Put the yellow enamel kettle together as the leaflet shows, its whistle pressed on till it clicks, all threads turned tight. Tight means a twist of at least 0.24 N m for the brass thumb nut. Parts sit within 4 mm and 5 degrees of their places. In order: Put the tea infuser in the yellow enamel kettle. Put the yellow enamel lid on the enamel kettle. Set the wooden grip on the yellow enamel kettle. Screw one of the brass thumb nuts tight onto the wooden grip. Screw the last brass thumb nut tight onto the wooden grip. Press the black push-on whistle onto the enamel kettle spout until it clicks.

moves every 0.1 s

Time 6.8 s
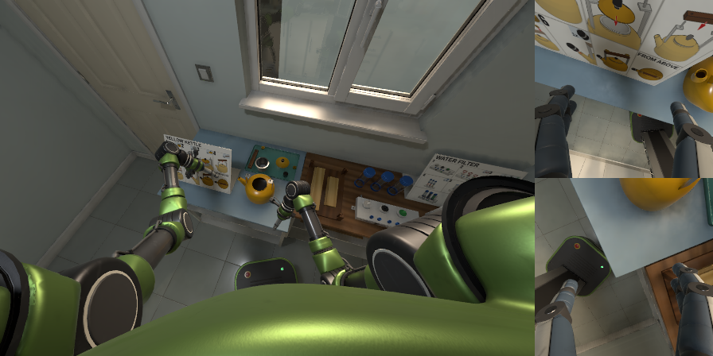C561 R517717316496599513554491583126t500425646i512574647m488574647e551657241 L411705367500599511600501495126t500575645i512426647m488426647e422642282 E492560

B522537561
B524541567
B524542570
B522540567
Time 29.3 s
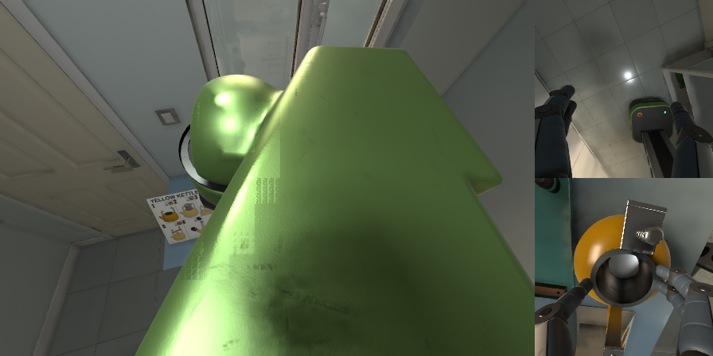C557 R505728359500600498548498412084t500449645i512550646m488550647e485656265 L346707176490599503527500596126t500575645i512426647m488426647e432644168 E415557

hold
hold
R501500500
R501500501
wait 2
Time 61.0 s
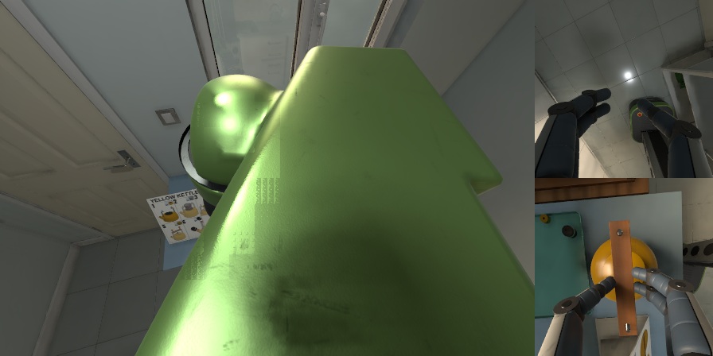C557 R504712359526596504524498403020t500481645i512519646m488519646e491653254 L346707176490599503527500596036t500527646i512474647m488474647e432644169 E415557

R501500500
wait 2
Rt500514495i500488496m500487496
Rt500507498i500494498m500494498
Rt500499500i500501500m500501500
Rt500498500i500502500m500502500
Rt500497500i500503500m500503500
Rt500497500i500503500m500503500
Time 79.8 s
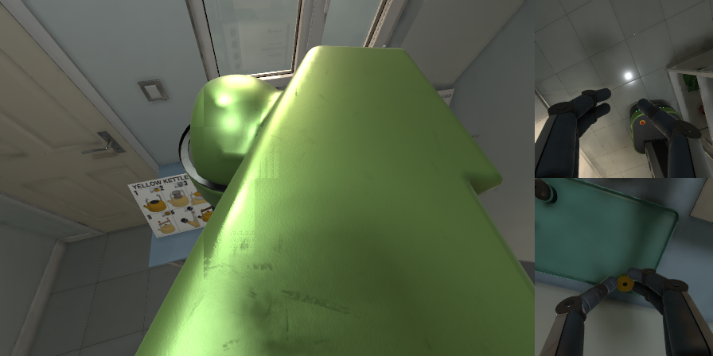C557 R474693415503600501417503444014t500483645i512513645m488517647e481650322 L346707176490599503527500596036t500527646i512474647m488474647e432644168 E415557

R465489478499500503500
R474494483
R486497490
R494498495t500505499i500498500m500492498
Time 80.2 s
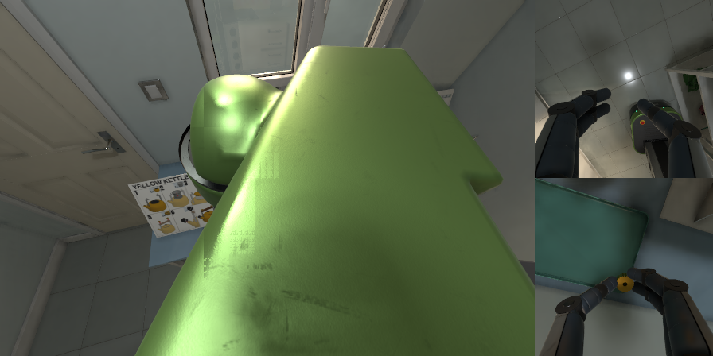C557 R462690408500600500417500444014t500483645i512513645m488517647e479651319 L346707176490599503527500596036t500527646i512474647m488474647e432644168 E415557

hold
hold
Rt500506498
L501499499
R501494499e500495500 L501494499e499494500
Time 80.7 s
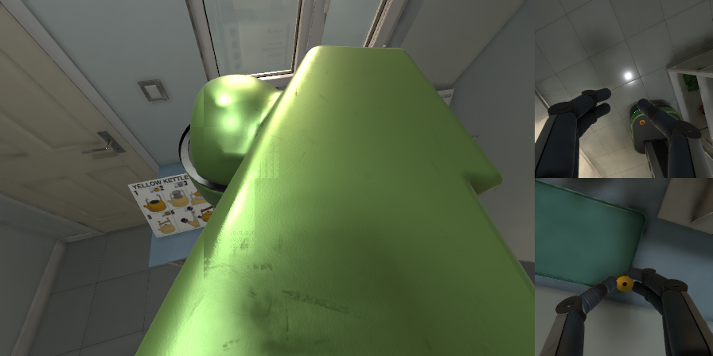C557 R461689408500600500417500444015t500483645i512513646m488517647e478651319 L346707176490599503527500596036t500527646i512474647m488474647e432644168 E415557

R501486499e500486500 L501486499e499486500
R501477499e500478500 L501477499e498478500
R502472499e499475501 L501472499e498474500
R502472499e499474501 L501473499e498474500
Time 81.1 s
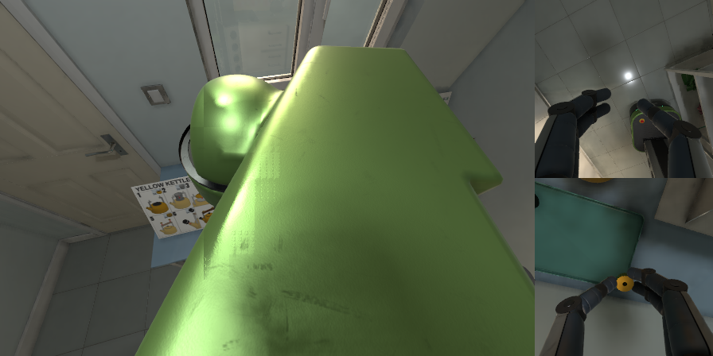C557 R461689408500600500417500444015t500483645i512513646m488517647e479649319 L346706176490599503527500596036t500527646i512474647m488474647e433643168 E415557

R501477499e500476500 L501478499e498475500
Re500484500 Le498483500
hold
hold
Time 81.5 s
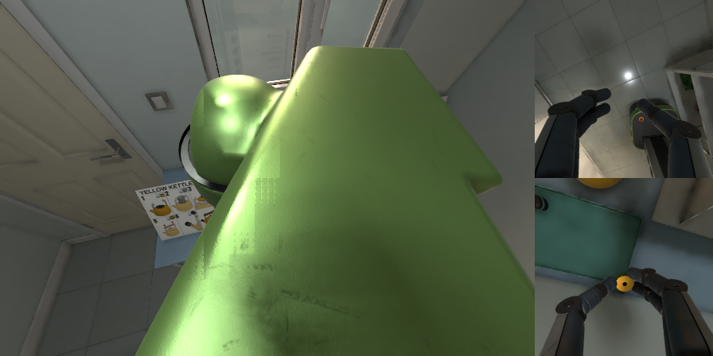C557 R461690408500600500417500444015t500483645i512513646m488517647e478651319 L346707176490599503527500596036t500527646i512474647m488474647e432644168 E415557

hold
hold
B494498497
B483494491
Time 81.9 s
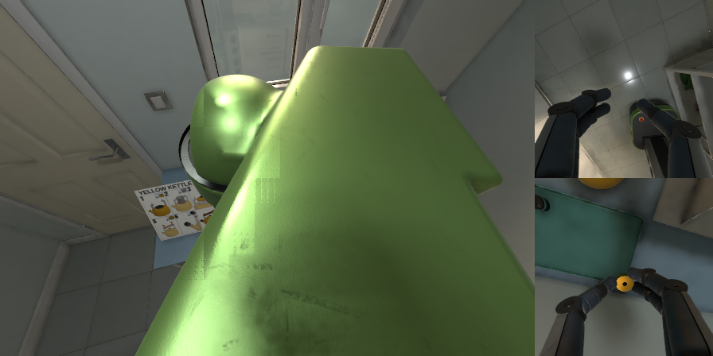C557 R462690408500600500417500444015t500483645i512513646m488517647e479651319 L347708176490599503527500596036t500527646i512474647m488474647e434644168 E415557

L503497500 B470490485
B459486480
B450483476
R504499501 B445482472
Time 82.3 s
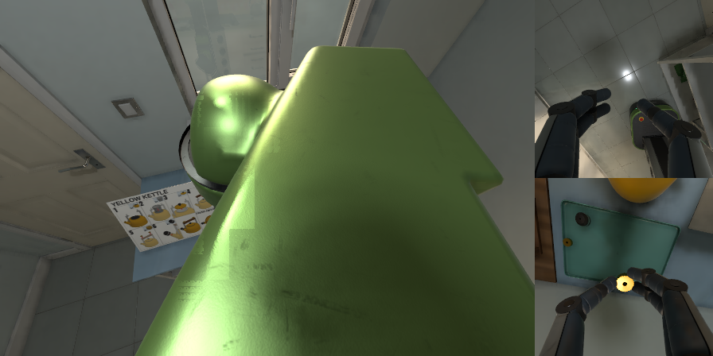C557 R462690407500600500417500445015t500483645i512513646m488517647e475651318 L347707176490599503527500596036t500527646i512474647m488474647e431644166 E415557

B443481471
B444481472
B448483474
B454486476
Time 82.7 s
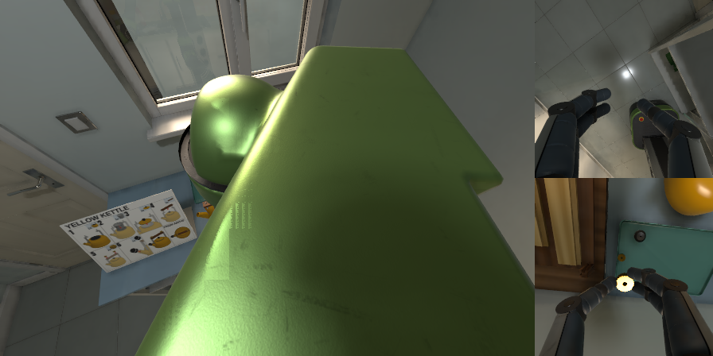C557 R461690407500600500417500444015t500483645i512513646m488517647e474651317 L345707175490599503527500596036t500527646i512474647m488474647e429644166 E415557

B464488481
B475491487
B488496494
B494497496
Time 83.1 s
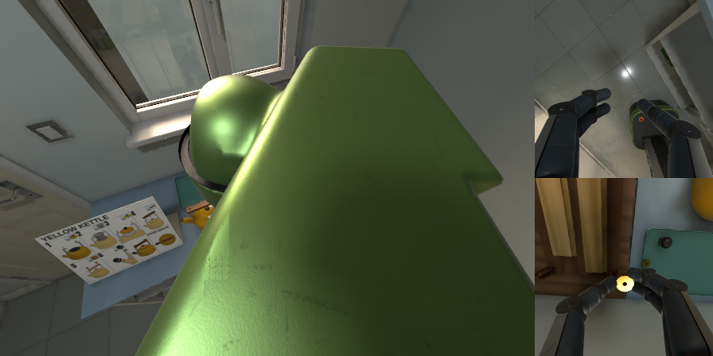C557 R460689407499600500417499444015t500483645i512513646m488517647e476651318 L344706175489599503527500596036t500527646i512474647m488474647e430644167 E415557

B488493493
B476486487
Ri500497498 B465480481
B456474476
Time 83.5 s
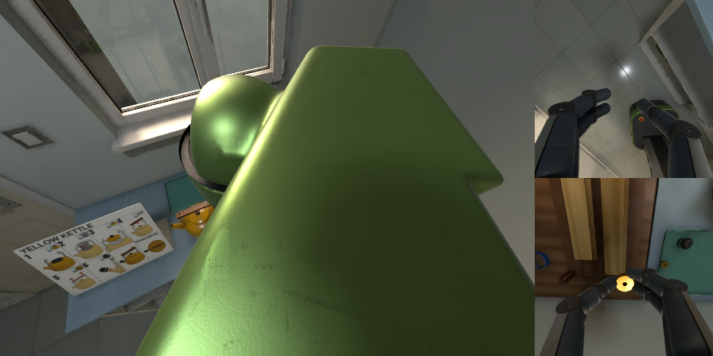C557 R464689408500600501417501445015t500483645i512513646m488517647e479651319 L348708177490599503527499596036t500527646i512474647m488474647e434644167 E415557

B450471473
B447470471
B448471471
B451472472
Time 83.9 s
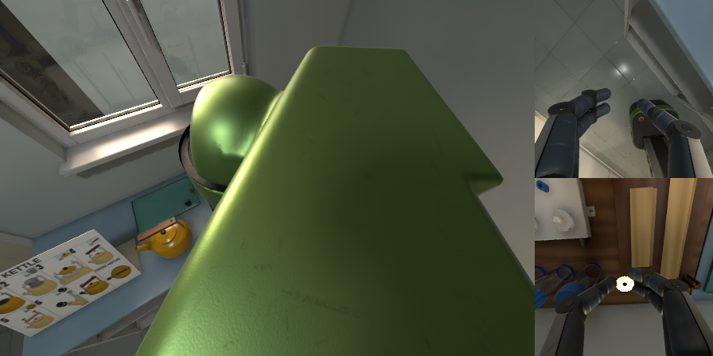C557 R461690407500600500417500444015t500483645i512513645m488517647e474651316 L345707175490599503527500596036t500527646i512474647m488474647e429644165 E415557

B456475475
B464480480
B474485485
B485491491
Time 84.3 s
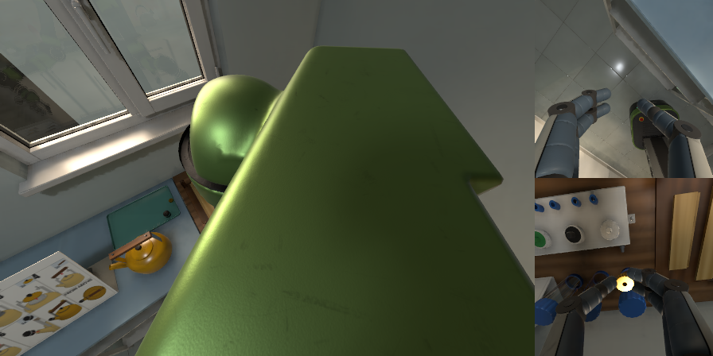C557 R460690407499600500417499444015t500483645i512513645m488517647e475651317 L345706175489599503527500596036t500527646i512474647m488474647e429644166 E415557

hold
hold
hold
hold
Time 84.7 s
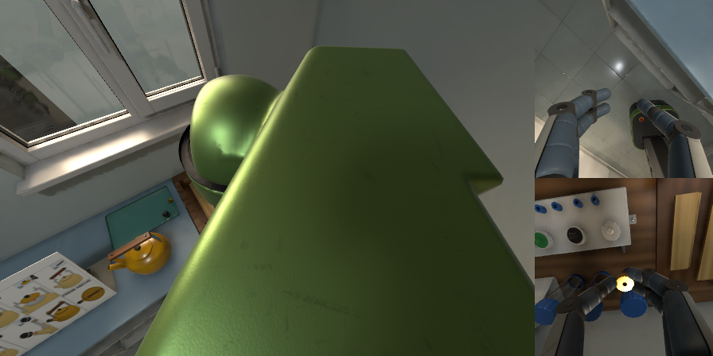C557 R462689408500600500417500444015t500483645i512513645m488517647e480651320 L346708176490599503527500596036t500527646i512474647m488474647e433644168 E415557

hold
hold
hold
hold
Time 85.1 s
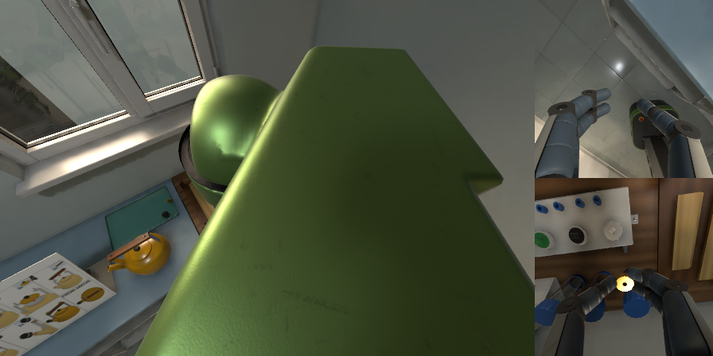C557 R461690407500600500417500444015t500483645i512513645m488517647e478651319 L346707176490599503527500596036t500527646i512474647m488474647e432644168 E415557

hold
hold
hold
hold
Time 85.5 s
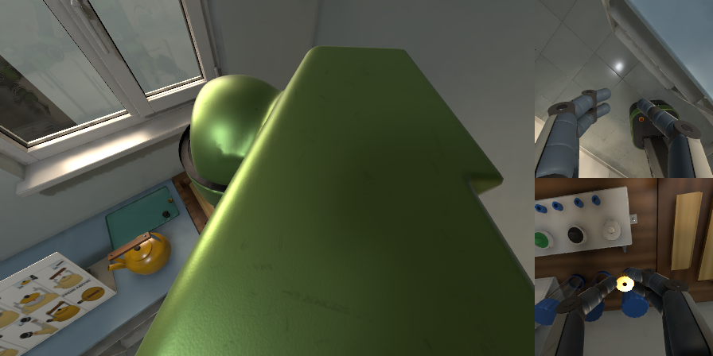C557 R461689408500600500417500444015t500483645i512513645m488517647e479651319 L346707176490599503527500596036t500527646i512474647m488474647e433644168 E415557

E504500
E522499
E551497
E584495
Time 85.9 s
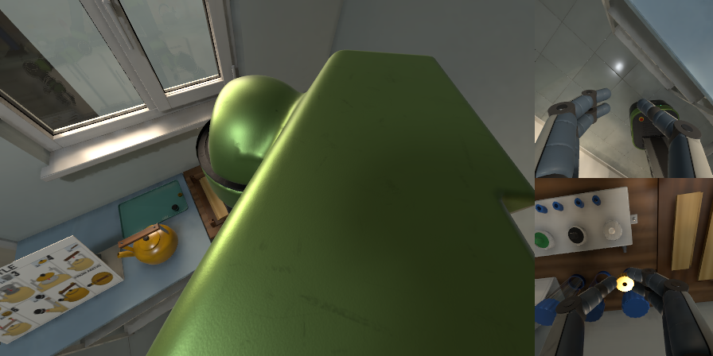C557 R484690411500600500410500456015t500483645i512513645m488517647e490651321 L340707196490599504539500592036t500527646i512474647m488474647e425644177 E422556

E614493
E634492
E644491
E641491
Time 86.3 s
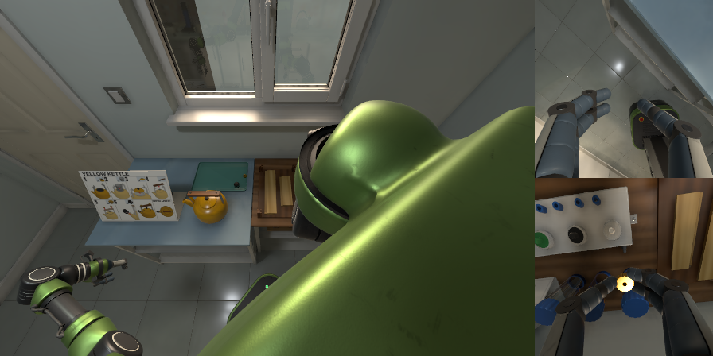C555 R573690395500600500400500504015t500483645i512513645m488517647e535651313 L344708275493599508579500562036t500527646i512474647m488474647e409645218 E451554

E627492
E602493
Ri500498500m500492497 E569496
hold
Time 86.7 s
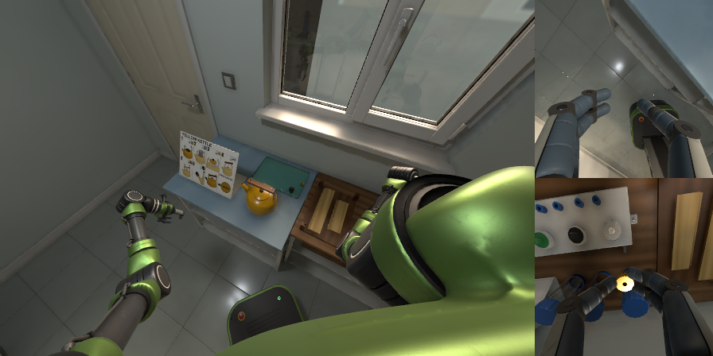C553 R645691337500600500415500552015t500483645i512513645m488517647e572652284 L386708344498599510599500516036t500527646i512474647m488474647e416645262 E480553

hold
hold
hold
hold
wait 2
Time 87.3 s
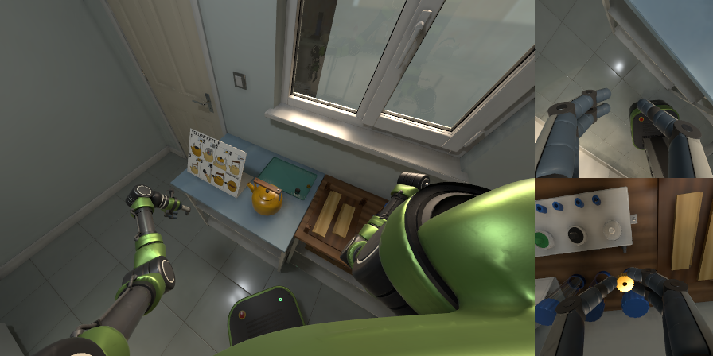C553 R648691333500600500416500555015t500483645i512513646m488517647e574652282 L390708347499599511599500513036t500527646i512474647m488474647e417645265 E482552

R488497502500495500500 L507498500503504502500
R475496506500490500500 L514496502506508504500
R463494509500484500500 L522495503509512507500
R456493511500481500500 L526495503511513508500
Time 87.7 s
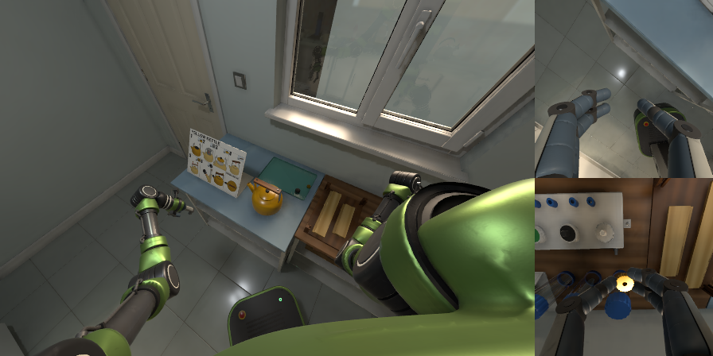C553 R639690335500600500410500543015t500483645i512513646m488517647e569654280 L395707349494598519600505503036t500527646i512474647m488474647e420648262 E482552

R453492512500479500500 L529494504512515509500
R451492513500479500500 L530494505513515509500
R451492513500479500500 L529494505513516509500
R450493513500478500500t500507498i500497499m500491497 L530494505513516509500
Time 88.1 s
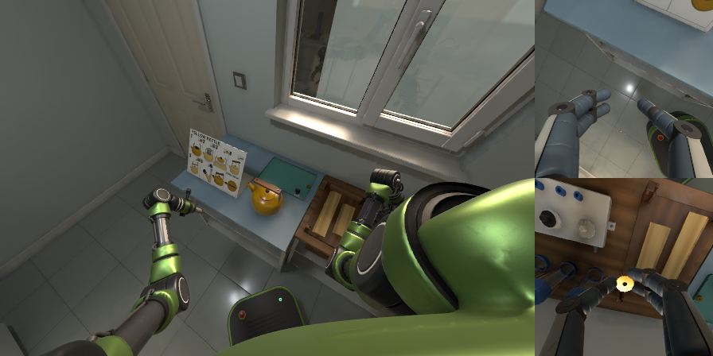C553 R624687340501600500402501521015t500483645i512513646m488517647e560657275 L405705351489594533598516488036t500527646i512474647m488474647e428653255 E482552

R450493513500478500500 L530494505512516509500
R450492513500478501500t500508497i500496498 L530495505513516509500
R451492513500479501500m500490496 L529495504513516509500
R451492513500479501500t500509497i500496498 L529494505513516509500
